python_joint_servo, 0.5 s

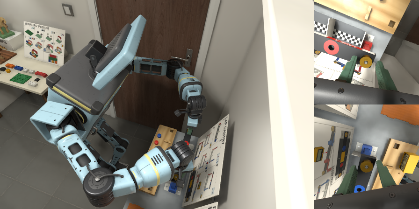R joints 124 36 -96 86 -84 88 113, 570 -204 165, 0 0 -100, -88 -47 0, 43. L joints 116 18 -84 79 -92 95 -112, 570 78 165, 0 0 -100, -14 99 0, 42. Torso joints 399. Base. Camera 581 -594 1030, -20 66 -73, 94 33 4
right.servo_j([2.162, 0.621, -1.674, 1.508, -1.473, 1.541, 1.966])
right.gripper.move(0.043)
left.servo_j([2.027, 0.321, -1.467, 1.371, -1.609, 1.662, -1.955])
left.gripper.move(0.042)
torso.move(0.399)
base.move(0.000, 0.000, 0.000)

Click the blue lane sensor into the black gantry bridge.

right.servo_j([2.163, 0.601, -1.645, 1.759, -1.558, 1.467, 1.890])
left.servo_j([2.078, 0.639, -1.439, 1.811, -1.668, 1.649, -1.843])
